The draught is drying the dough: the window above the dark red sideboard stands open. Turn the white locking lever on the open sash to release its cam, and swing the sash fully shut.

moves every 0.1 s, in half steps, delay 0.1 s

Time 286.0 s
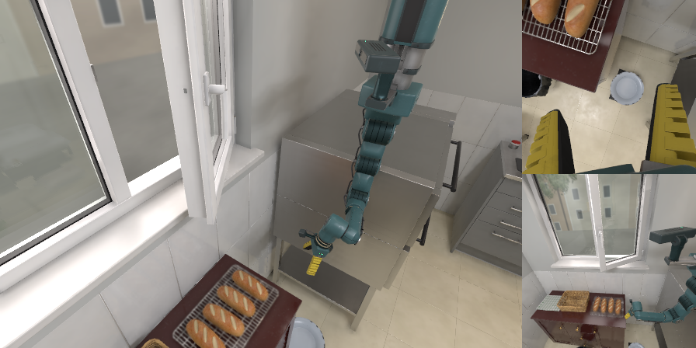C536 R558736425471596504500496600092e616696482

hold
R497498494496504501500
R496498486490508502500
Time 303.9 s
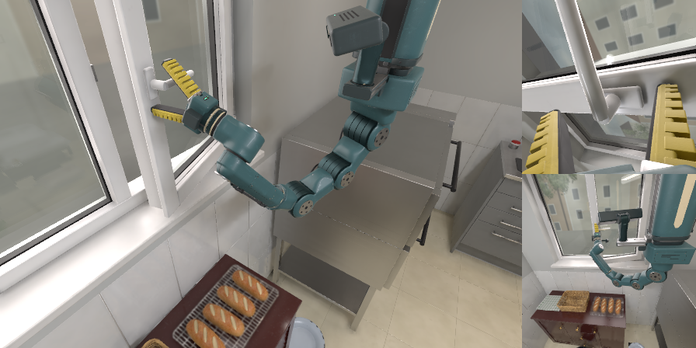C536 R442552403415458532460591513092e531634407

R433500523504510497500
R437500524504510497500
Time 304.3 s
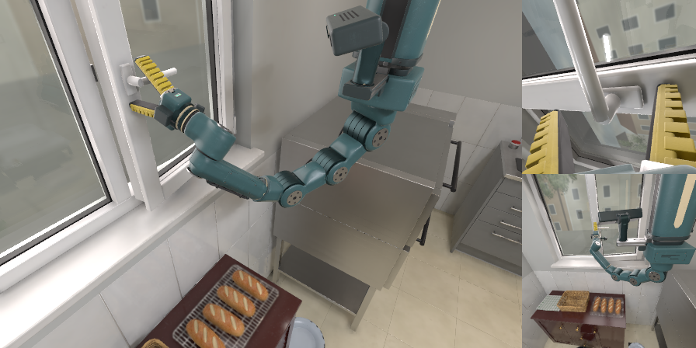C536 R428552409418458538462591519092e523627410

R455500521502506500500
R460500518502506498500
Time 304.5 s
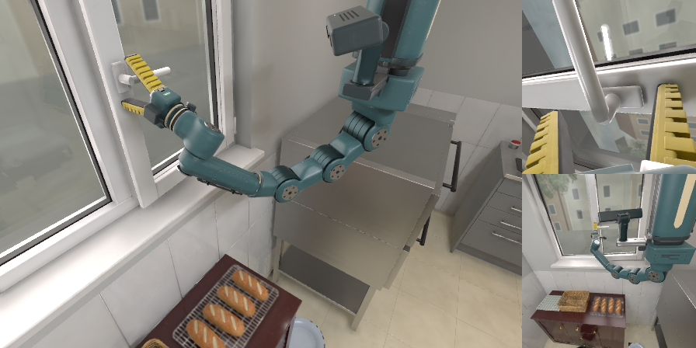C536 R422552411419458540463591520092e521624411

R466500518502506498500
R472500515502504500500
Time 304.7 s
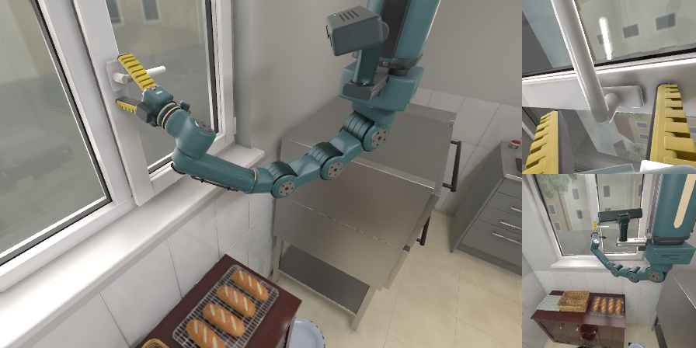C536 R418552413419458542464591522092e518621412

R480500511502502500500
R485500508
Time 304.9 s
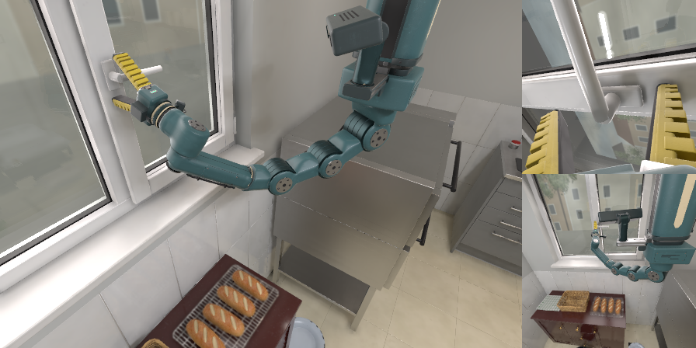C536 R416552414420458542464591523092e517619413

R487500508500502500500
R487500508
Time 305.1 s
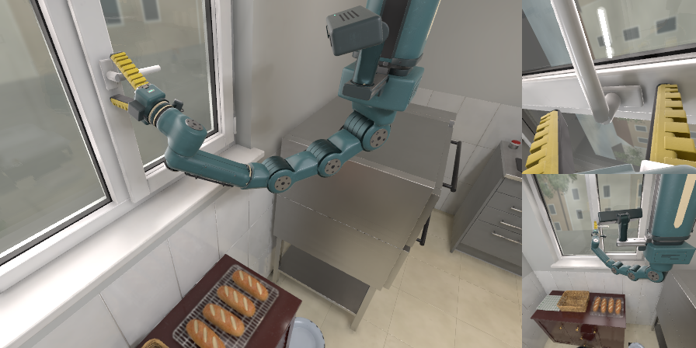C536 R415552415420458543464591523092e517618413

R489500506
R487500508
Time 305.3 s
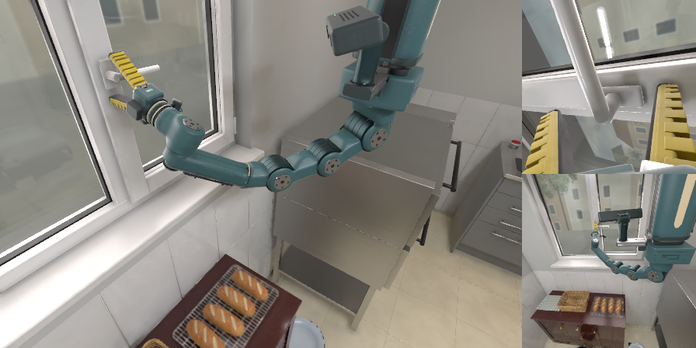C536 R414552415420458544465591523092e516617413

R487500508
hold
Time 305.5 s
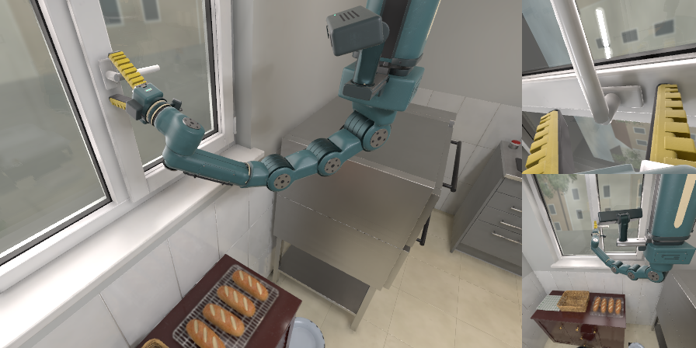C536 R414552415420459544466591523092e516617413

hold
R504502499
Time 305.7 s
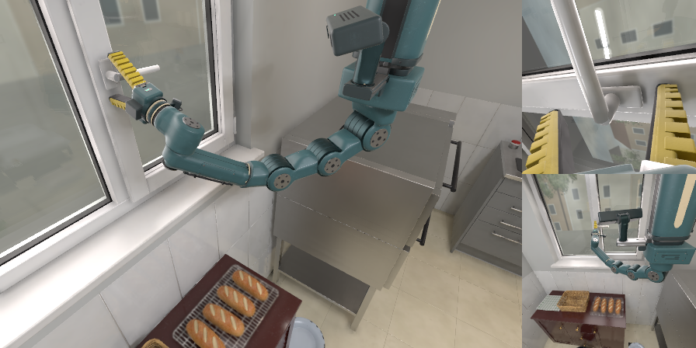C536 R414552415420460544467592523091e516616413

R522504488
R554514473
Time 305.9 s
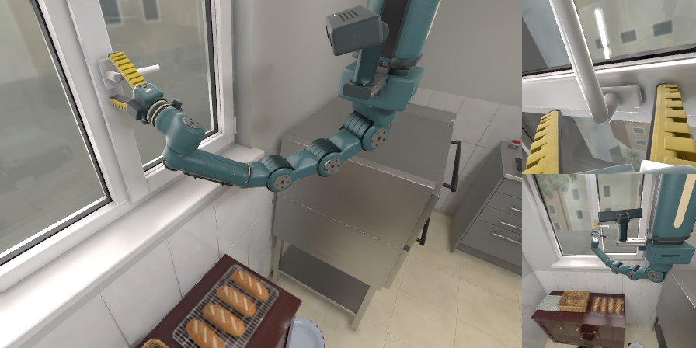C536 R416553414420459544466591523092e517619413

R579528461
R587542464
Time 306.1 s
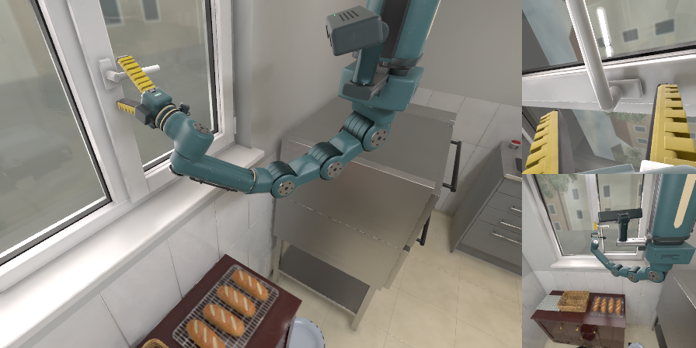C536 R424556410420458543465591523092e522626410

R584546470
R568542479
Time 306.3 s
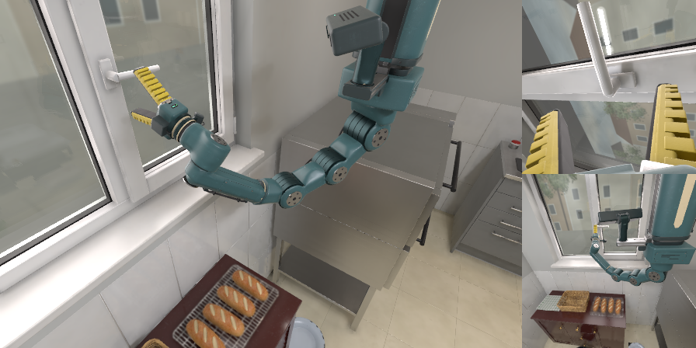C536 R434561407420458543465591523092e528633409

R548532486
R525516494500502500500
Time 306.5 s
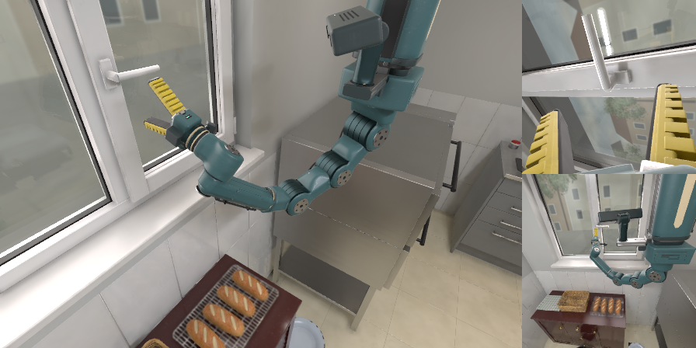C536 R439564405420458543465591523092e532638409

hold
R502500500
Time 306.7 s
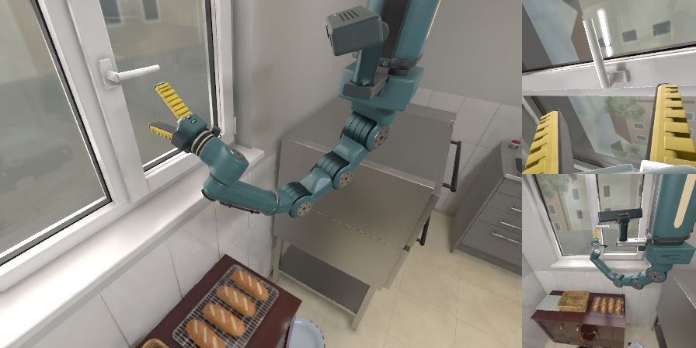C536 R440565405420458543465591523092e532639409

hold
hold
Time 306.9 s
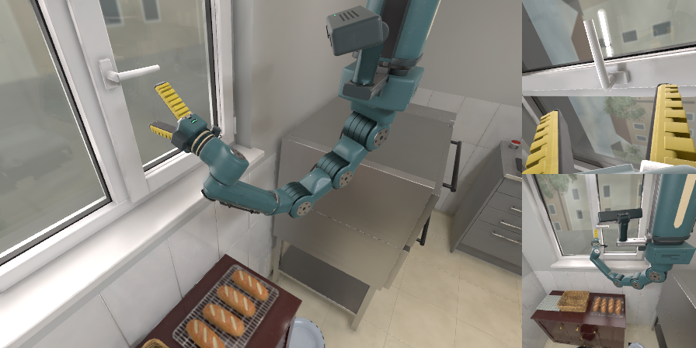C536 R440565405420458543465591523092e533639409

hold
hold
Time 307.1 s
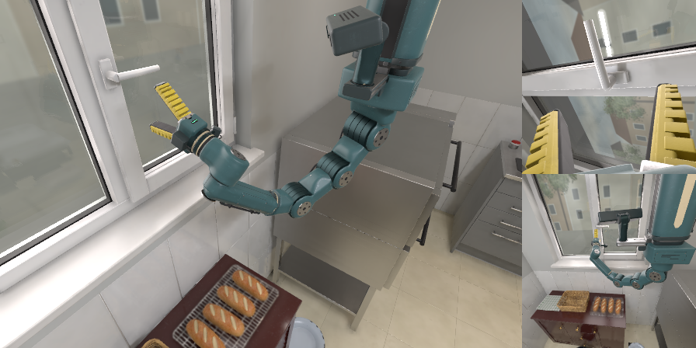C536 R440565405420458543465591523092e533639409

hold
hold
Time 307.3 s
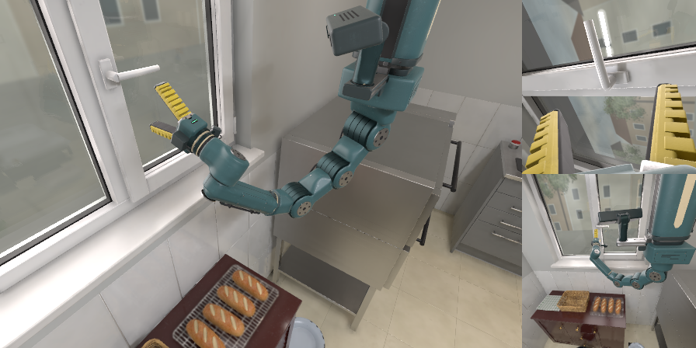C536 R440565405420458543465591523092e533639409

hold
hold
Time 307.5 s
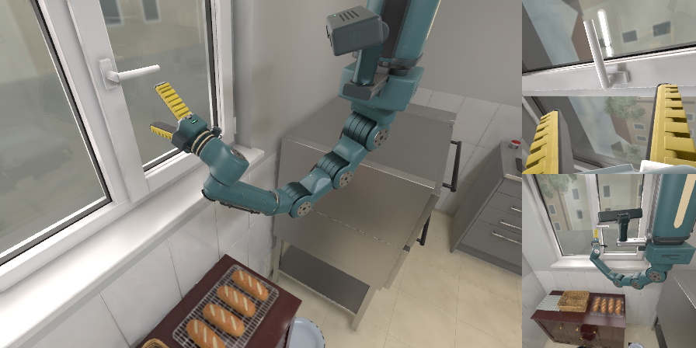C536 R440565405420458543465591523092e533639409

hold
hold
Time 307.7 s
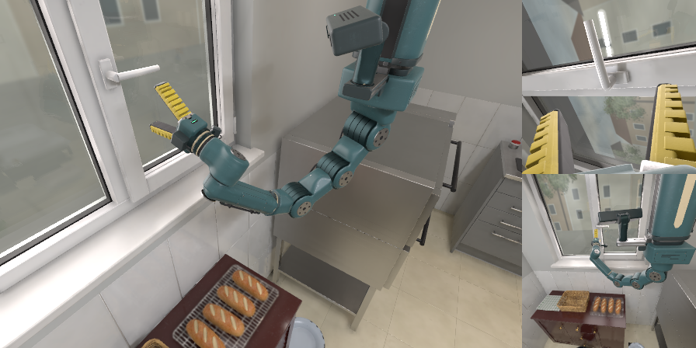C536 R440565405420458543465591523092e533639409

done
